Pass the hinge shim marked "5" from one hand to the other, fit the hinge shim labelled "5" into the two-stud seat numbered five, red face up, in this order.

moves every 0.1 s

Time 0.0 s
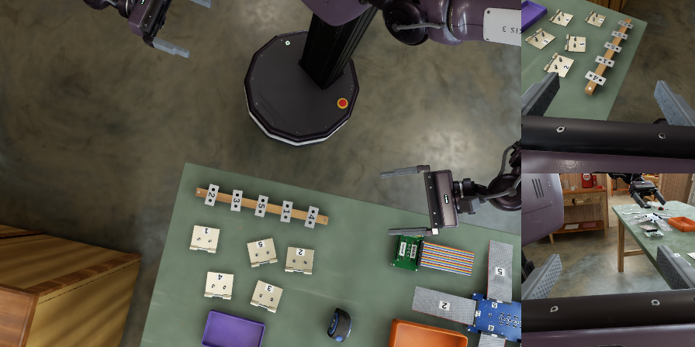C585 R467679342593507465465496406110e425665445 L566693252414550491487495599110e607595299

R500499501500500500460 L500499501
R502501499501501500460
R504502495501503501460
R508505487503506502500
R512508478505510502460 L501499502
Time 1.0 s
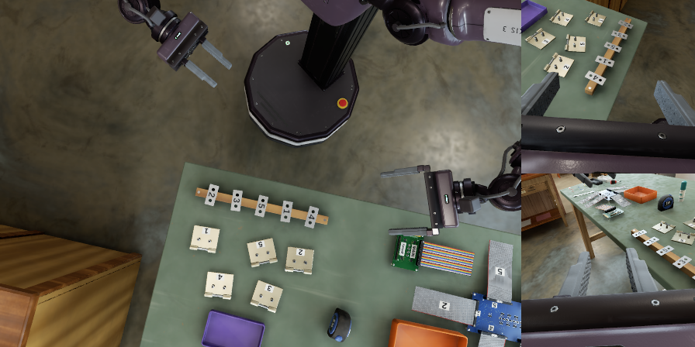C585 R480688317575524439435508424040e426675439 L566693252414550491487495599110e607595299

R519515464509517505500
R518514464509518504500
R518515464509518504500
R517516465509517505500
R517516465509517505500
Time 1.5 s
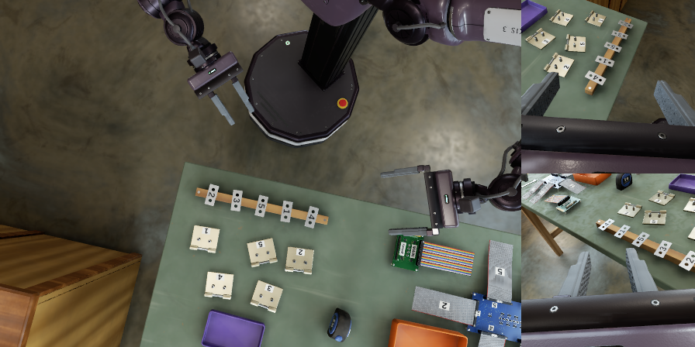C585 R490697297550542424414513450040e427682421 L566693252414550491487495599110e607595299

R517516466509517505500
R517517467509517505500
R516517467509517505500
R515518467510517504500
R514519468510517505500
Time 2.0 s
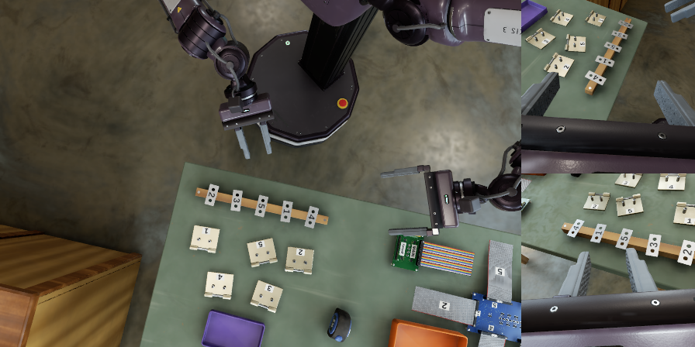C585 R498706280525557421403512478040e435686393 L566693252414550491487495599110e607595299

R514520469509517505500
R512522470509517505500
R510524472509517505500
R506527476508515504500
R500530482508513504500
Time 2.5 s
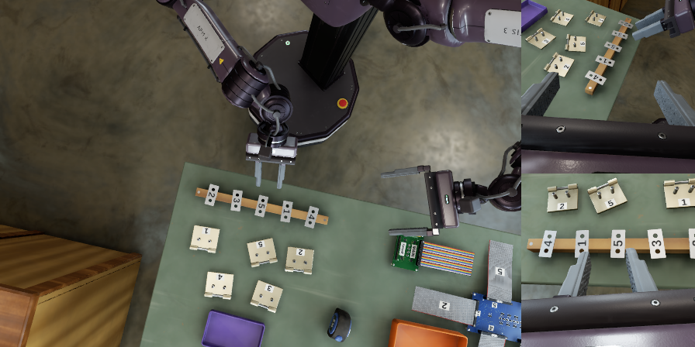C585 R504720262494571430401504513040e453685370 L566693252414550491487495599110e607595299

R496526489506511503500
R496518494503507502500
R497510498502504501500
hold
hold
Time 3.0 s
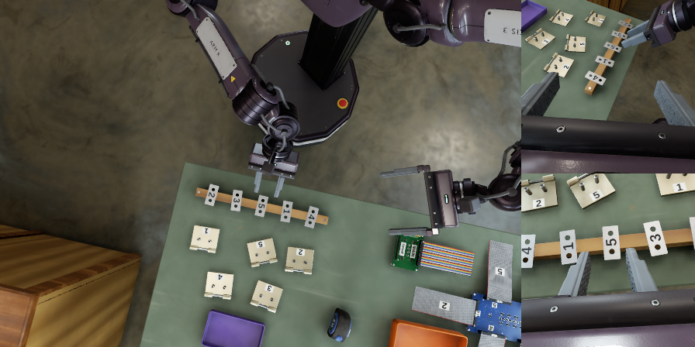C585 R503727259485575435402500522040e461685365 L566693252414550491487495599110e607595299

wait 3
R500499502
hold
hold
R500499501500500500496
R499503500
R498508498
R496516494499500501500
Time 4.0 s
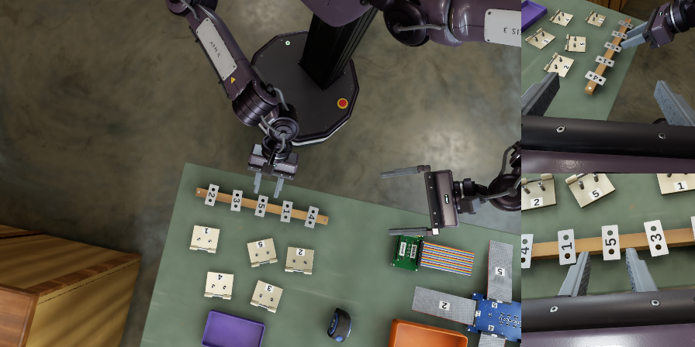C585 R503729259486575435402500522040e460685365 L566693252414550491487495599110e607595299

R495521491
R496520493
R498515496
R500510498 L500499502
R500506499
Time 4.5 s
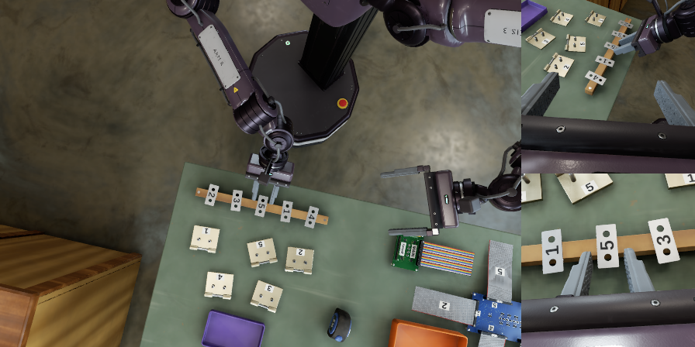C585 R501739254485574435402499522036e462683363 L566693252414550491487495599110e607595299

R500503500
hold
hold
R500498501500500500496
hold
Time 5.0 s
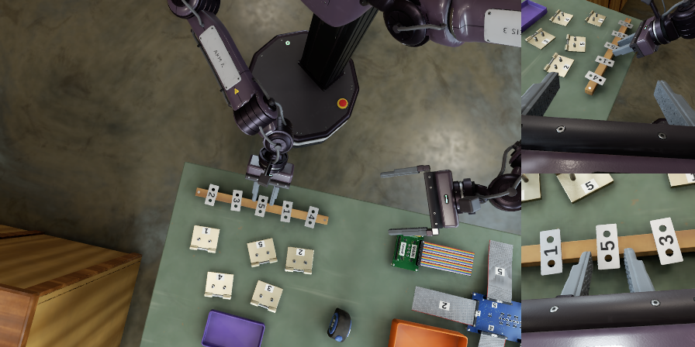C585 R501740254485574435402500522036e462683363 L566693252414550491487495599110e607595299

R500499502
hold
R500499502500500500496
hold
R500499501500500500496
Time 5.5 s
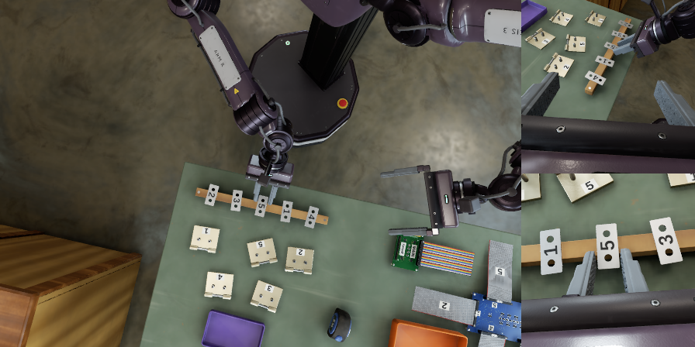C585 R501740254485574435402499522025e462683363 L566693252414550491487495599110e607595299

hold
R500499501500500500496
hold
R500499502500500500496
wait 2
R500494501 L499499502500500500460
R500486501 L498500502500500501460
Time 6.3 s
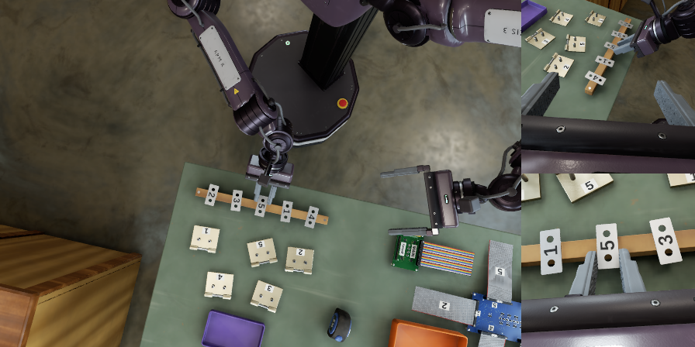C585 R501739254485575435402499522024e462683363 L565693252414550491487495599110e607595299

R500475501499501497500 L495500502501500502460
R499469502500501494500 L493501502501500502500
R499471503500502489500e500506504 L490502503502500503500
R499478503500503485500 L488503503503500504466
R498484503500503482500 L486503502503500505500
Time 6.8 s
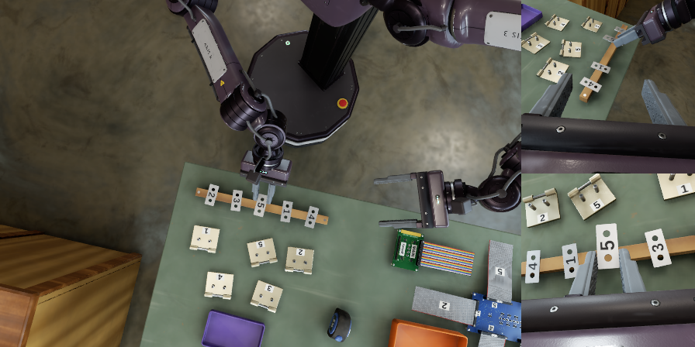C585 R500726255495576435404515525024e461685365 L561694253411545493487491599073e609597297

R498486503500503481500 L483504502503500505500
R498488503500503482500 L481504503503499506500
R499489503500503482500 L479504504504499507500
R498489503500503482500 L478505504505500507500
R498490503500503482500 L478505503505500507500
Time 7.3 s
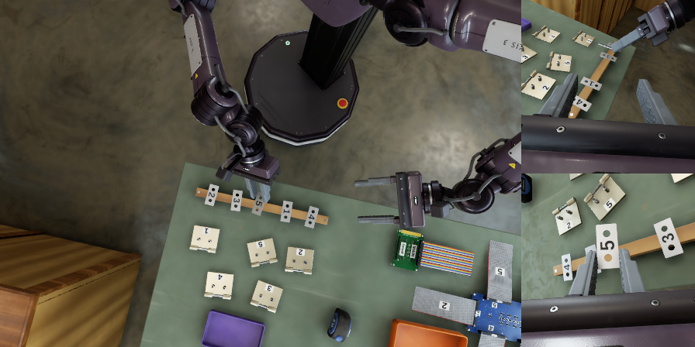C585 R499720255518574436417546531024e460690369 L550697253406535495488482598068e613605293

R498491503500503482500 L478505503504500507500
R498491503500504481500 L477505503504500507500
R498491503500504481500 L477504503504500507500
R498491503500503482500 L477504503505499507500
R498491503500503482500 L476504503505499507500
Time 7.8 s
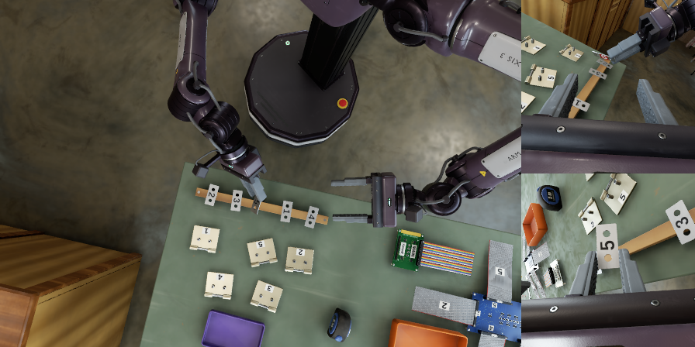C585 R498715256538565434440572536024e461695373 L537700254402522498491472596068e616616288

R498491502500503482500 L476503503504500507500
R498491502500503482500 L476503503504500507500
R498491503500503481500 L476503503504500507500
R497491503499503481500e509508503 L476501503504500506500
R497492503499503482500 L476500502504500506500
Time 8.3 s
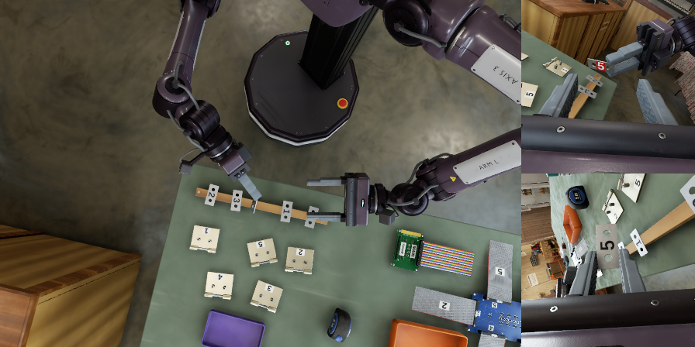C585 R497711257553551432468586539024e464699375 L525702254401510499495464593068e618628283

R497491503500503482500 L475500502503499506500
R497491503500503482500 L475500502503499505500
R497491503500503482500 L476498502503500504500
R496490502500504481500 L477497502503500504500
R496490502500503481500 L479497502502500504500
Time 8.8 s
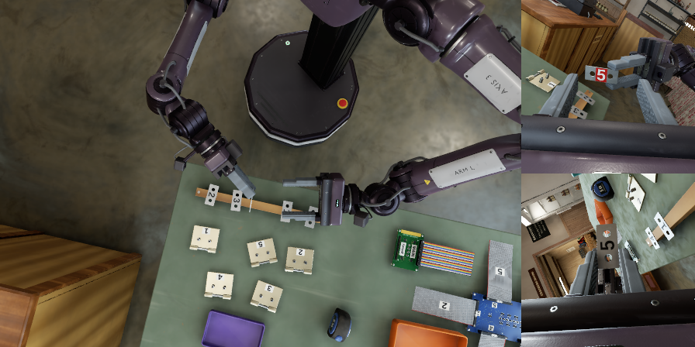C585 R494706257564529428505591541024e468702378 L510702254400499499499458591068e617640280

R496491503500503482500 L481497502502500503500
R496491503500503482500 L483497501502500503500
R496491503499503482500 L486497502
R497492503499503484500e503504504 L489498502501500502500
R497493503500503486500e501503504 L491498502
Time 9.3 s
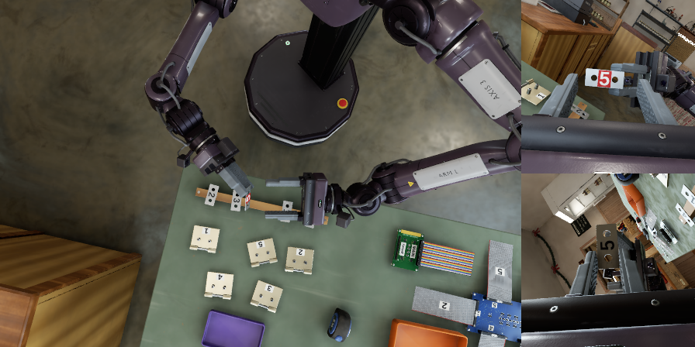C585 R492702258566507425537584540024e471706380 L501701254400494499502455589068e616647278

R497495502500502490500e502502501 L494498501
R498496502500501494500 L497498501
L499499501500499501500
hold
L500499502500500500500
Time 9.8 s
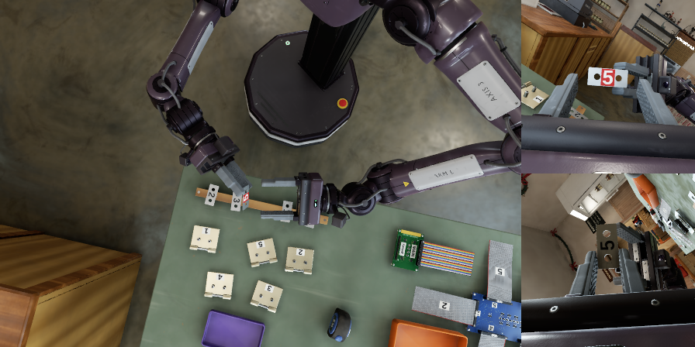C585 R491701258564501423546579540024e472707381 L499701254400493498501454589068e615649278

hold
L500499502500500500496
L495499502
L489498502500501500500
L484497501
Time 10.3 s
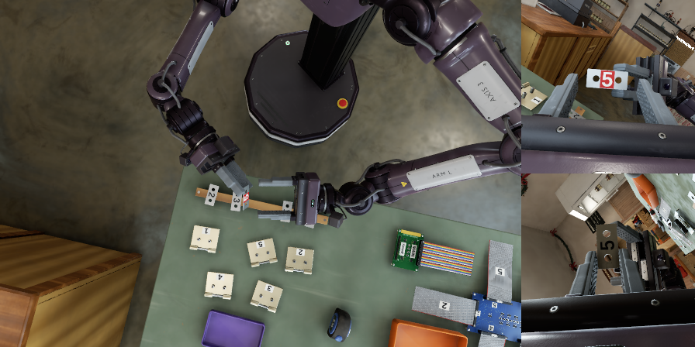C585 R491701258564501423546579540024e472707381 L497701254400493499502454589067e615650278

L483498501
L486498502
L491498502
hold
hold
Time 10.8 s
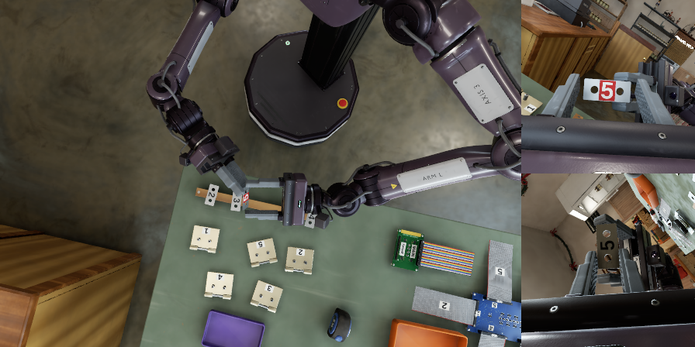C585 R491701258564501423546579540024e472707381 L491700254400493499502454589064e613654277

L501499502501500500496
L500499502
hold
hold
L500499502499500500496
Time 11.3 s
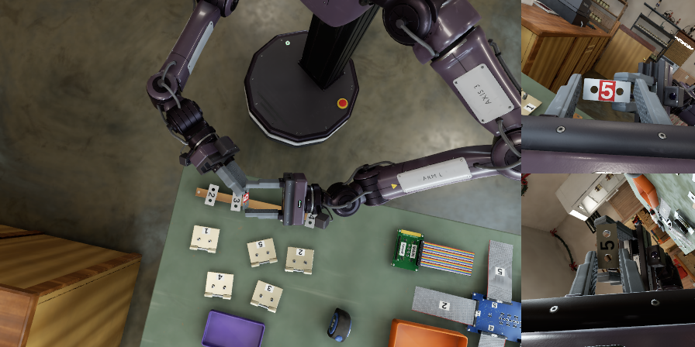C585 R491701258564501423546579540024e472707381 L491700254400493499502454589056e613654277

hold
L500499502500500500496
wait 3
L501499502500500500496
R501499501499500500526
hold
hold
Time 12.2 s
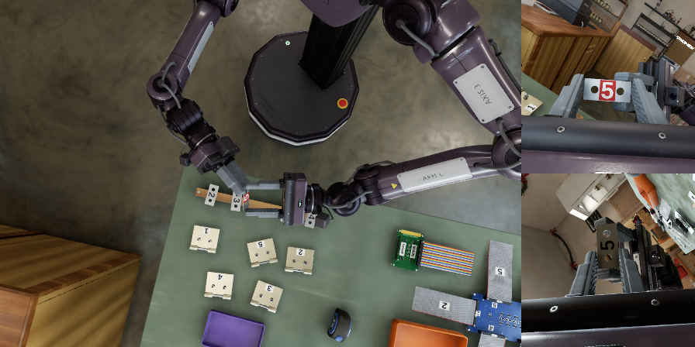C585 R491701258565500424546579539028e472707381 L491700254400493499502454589054e613654277

hold
L500499501
hold
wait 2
R499499502
R495498505
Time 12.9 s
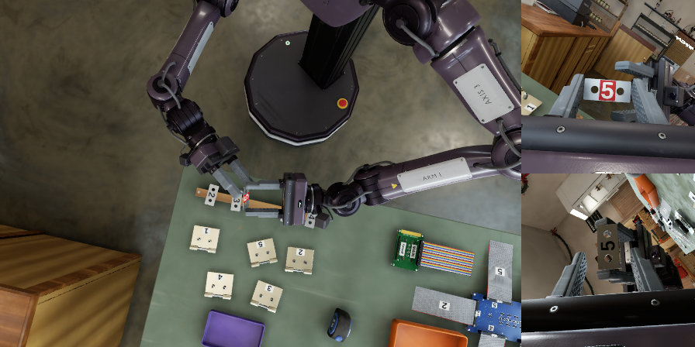C585 R491701258564500424546579539050e472707381 L491700254400493499502454589054e613654277

R490498508 L501499502
R480498514 L505499502
R471498519 L510500501500499499500
R467497522500500500500 L511502497502496496500
R469497521 L508504493504492493500
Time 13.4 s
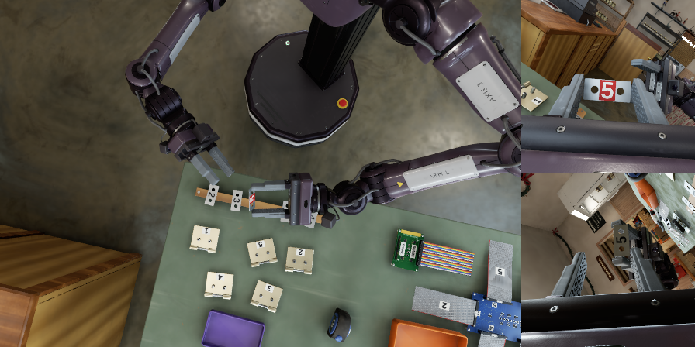C585 R477700266564501423546579539050e466707385 L495701253400497494496452587054e615651278

R476498515e482496508 L505506489505488491500
R486499509e485496506 L503506488505487489500
R494499505e492496502 L501506487506487488500
L501506487506486488500
L501506488506486489500
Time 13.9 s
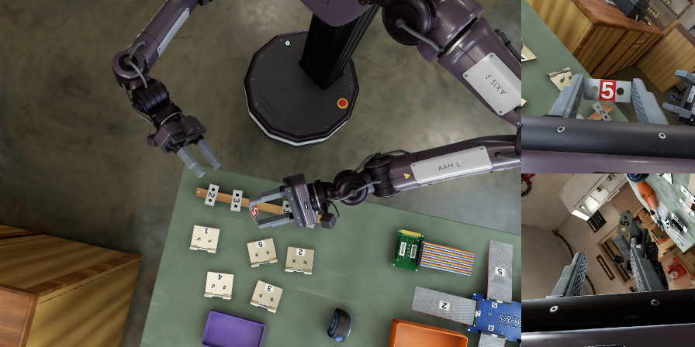C585 R472700269564500423546579539050e461706388 L496705245406519471465446577054e616643279

L501506489506486489500
L501506488506486488500
L500506488506486488500
L500507489506486488500
L501507489506487488500
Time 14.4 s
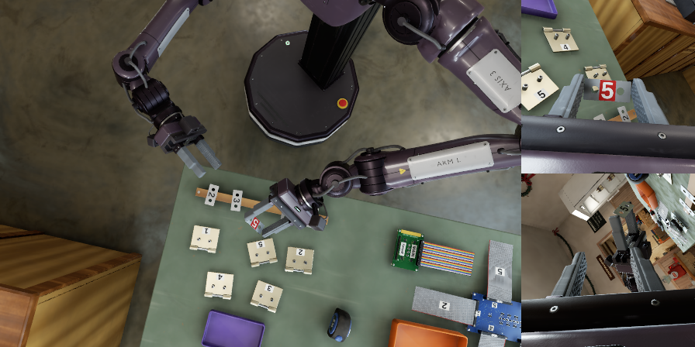C585 R472700269564500423546579539050e461706388 L496709239421540453438448559054e616642279

L502506490506487489500
L502506490506486489500
L501507490506486488500
L501507490506486488500
L502507490506486488500
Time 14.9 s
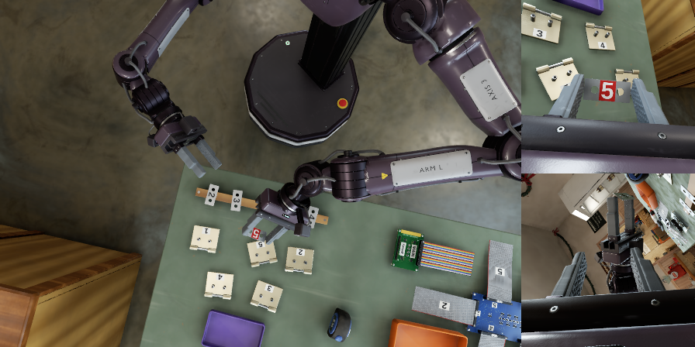C585 R472700269564500423546579539050e461706388 L497713232449562441414460532054e611653275

L503508491506486488500
L503509492506486488500
L503510492506486488500
L503511493507486487500e447525488
L501512495507487488500e448504486
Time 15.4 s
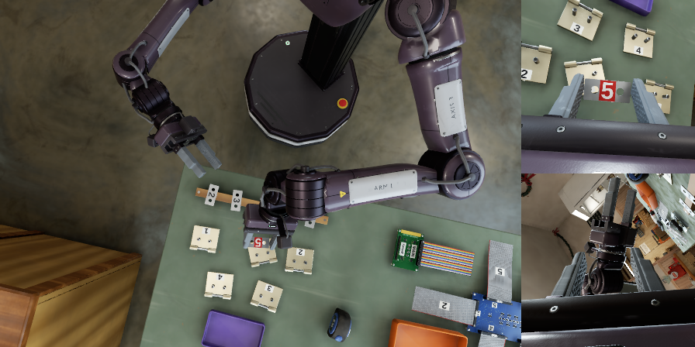C585 R472700269564500423546579539050e461706388 L498718227476576440403475507054e589670268

L500511498505490490500e459480485
L502509499504492492500e469468487
L504508499503492494500e474467490
L504510498503492494500e473471493
L503517499504492493500e469478496
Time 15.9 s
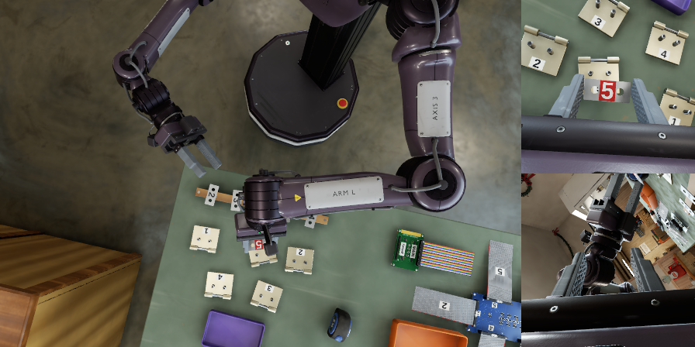C585 R472700269564500423546579539050e461706388 L499725225500583445401491487054e573656262

L503522500504491492500e466489499
L503518501503493494500e473496501
L502511503502496496500e482497501
L502504502e491500501
hold
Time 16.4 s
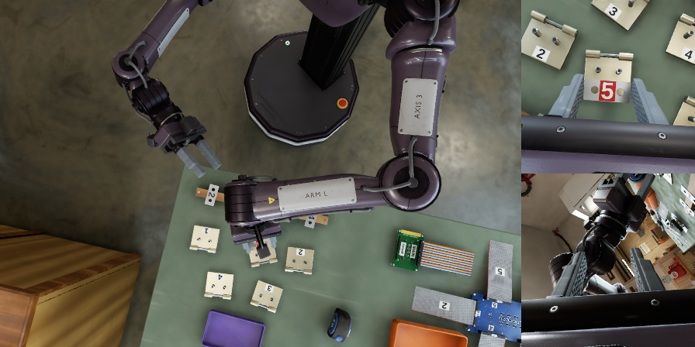C585 R472700269564500423546579539050e461706388 L500733224512585449402500478054e562652262

hold
L500499502
hold
hold
L500498503
hold
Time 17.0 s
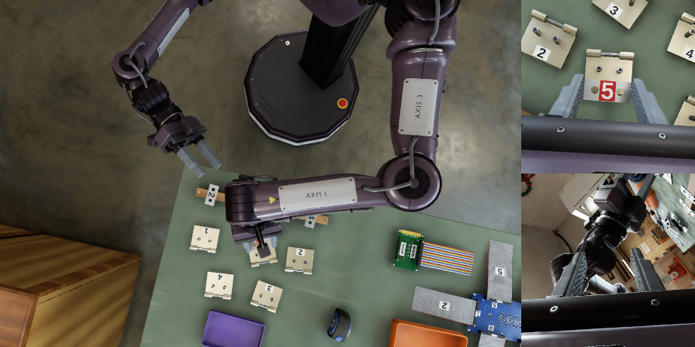C585 R472700269564500423546579539050e461706388 L500733225511585449402500478054e562652262

L500498502
hold
hold
L500500499
L501502495e496496500
L503506489499499500500e495494500
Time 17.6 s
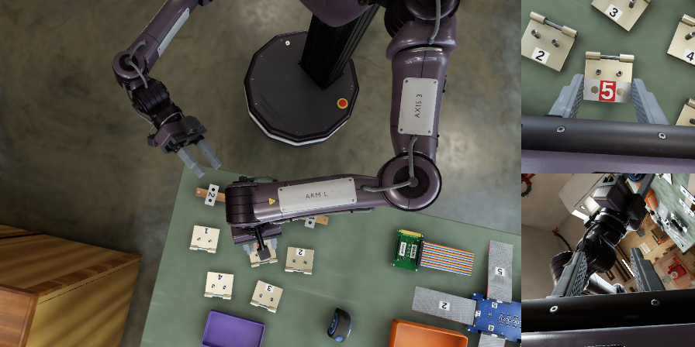C585 R472700269564500423546579539050e461706388 L500733224512585449402500478054e562651261

L503508485e495499501
L502509487
L502509491
L501506496
L501504500
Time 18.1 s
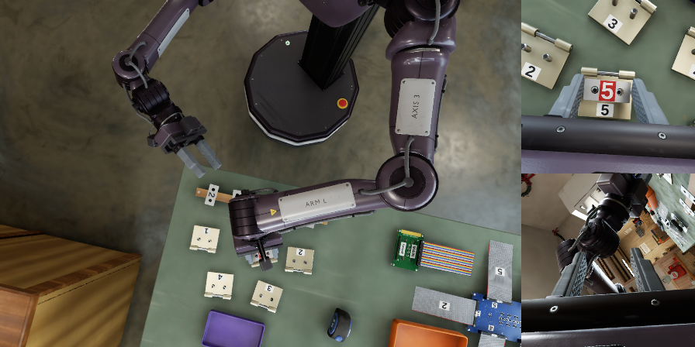C585 R472700269564500423546579539050e461706388 L501739217512585449403500477054e561652262

hold
L500500502
hold
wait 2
L500500501
L500502501
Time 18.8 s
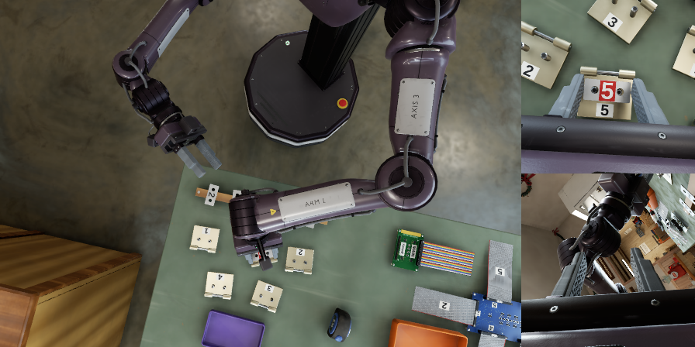C585 R472700269564500423546579539050e461706388 L501740217512585448403500477054e561652262

L501503502
L501503502
L500504502
L500504501
L500503501
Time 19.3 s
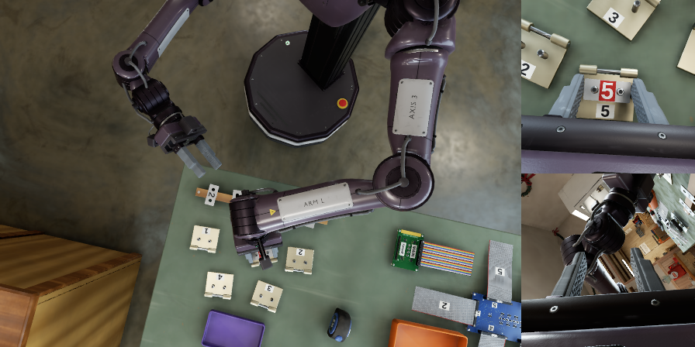C585 R472700269564500423546579539050e461706388 L501742217512585448403500477054e560653262

L500503501
hold
hold
hold
L501499502500500499510
L501499502500500499508
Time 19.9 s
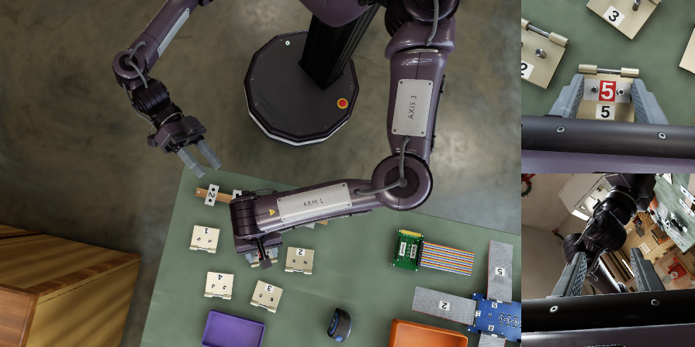C585 R472700269564500423546579539050e461706388 L501743217512585449403500477054e560654262

hold
hold
L500496501
L500491501
L500482502500500501513
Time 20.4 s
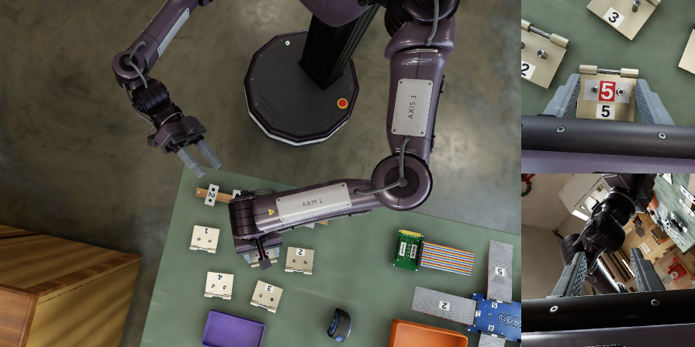C585 R472700269564500423546579539050e461706388 L501742217513585449403501477062e560653262

L500472504
L499463507e498476499
L498455510e495464501
L497454512e493464502
L499461513e493468504
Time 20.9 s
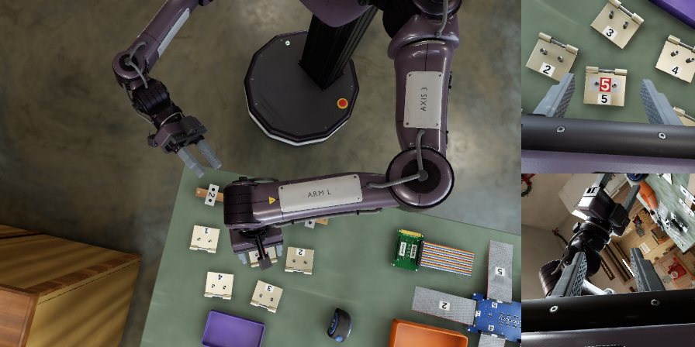C585 R472700269564500423546579539050e461706388 L500724220511585448403499477075e561639262

L499470511e493475504
L499480507e494485503
L500489504e494491502
hold
L500498502
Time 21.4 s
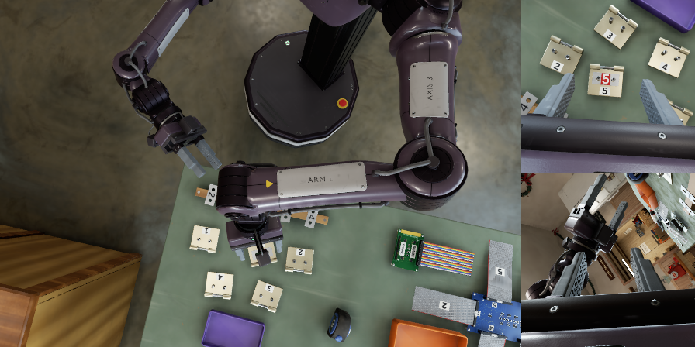C585 R472700269564500423546579539050e461706388 L500713223512585449403500477075e561631263

hold
hold
hold
hold
hold
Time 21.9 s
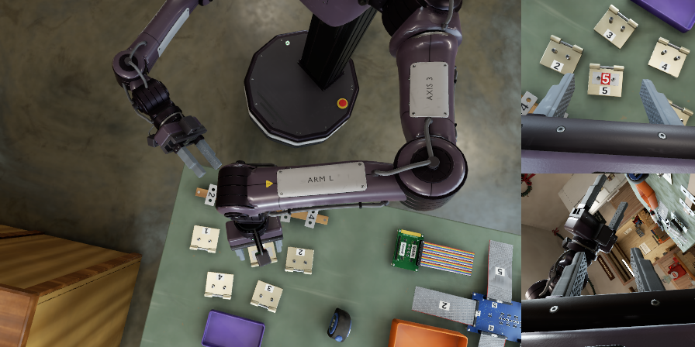C585 R472700269564500423546579539050e461706388 L500713223512585449403500477075e561631263

hold
hold
hold
hold
hold
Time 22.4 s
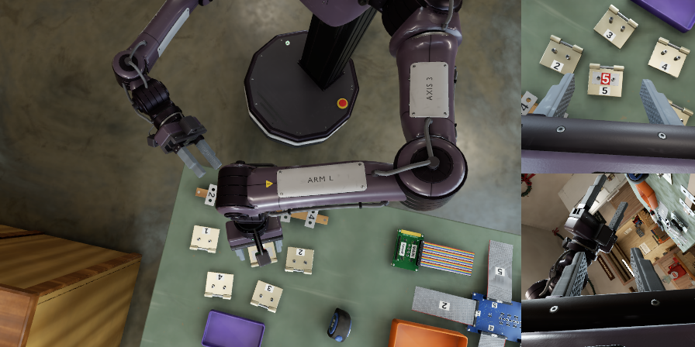C585 R472700269564500423546579539050e461706388 L500713223512585449403500477075e561631263

done
